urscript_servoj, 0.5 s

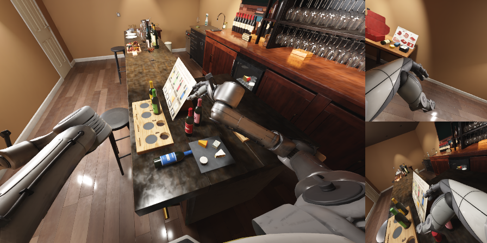R joints 25 50 -24 130 15 -74 118, 663 -251 276, 57 60 -55, 72 -69 -1, 75, tips 11 5 134, 26 97 136, 7 97 135, -11 43 71. L joints 85 -2 132 79 -106 3 91, 686 604 121, 78 32 -54, 39 -92 1, 66, tips 12 -10 134, 25 -91 136, 6 -92 135, -11 -43 71. Torso joints 931. Base. Head -18 44. Camera 135 -27 633, 68 -23 -69, -31 -95 0
servoj([0.4435, 0.8661, -0.4228, 2.2662, 0.2693, -1.2839, 2.0671]) # right
rq_move(70) # right
set_thumb([0.011, 0.005, 0.134]) # right
set_index([0.026, 0.097, 0.136]) # right
set_middle([0.007, 0.097, 0.135]) # right
set_ring([-0.011, 0.043, 0.071]) # right
servoj([1.4880, -0.0342, 2.3047, 1.3776, -1.8579, 0.0494, 1.5891]) # left
rq_move(94) # left
set_thumb([0.012, -0.010, 0.134]) # left
set_index([0.025, -0.091, 0.136]) # left
set_middle([0.006, -0.092, 0.135]) # left
set_ring([-0.011, -0.043, 0.071]) # left
set_torso([0.931])
set_base([0.000, 0.000, 0.0000])
set_head([-0.3203, 0.7629])

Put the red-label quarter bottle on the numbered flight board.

servoj([0.0636, 0.9988, -0.2677, 2.2675, 0.3973, -0.8300, 1.8621]) # right
set_ring([-0.011, 0.044, 0.070]) # right
servoj([1.4823, -0.0365, 2.2952, 1.3739, -1.8549, 0.0416, 1.5920]) # left
set_index([0.025, -0.092, 0.136]) # left
set_base([0.000, 0.000, -0.0002])
